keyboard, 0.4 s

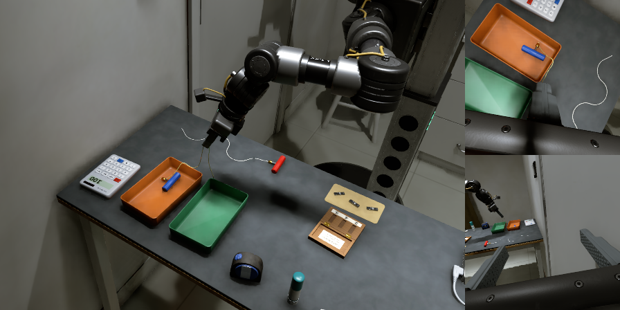R 212 593 1677, -67 7 -74, -74 -13 66, 110. L -21 752 873, -42 90 11, 24 0 97, 0. Camera 909, 4 67 74, 100 -6 0

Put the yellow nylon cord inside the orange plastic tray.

L> a55 r50 s25 i1 q9 j7
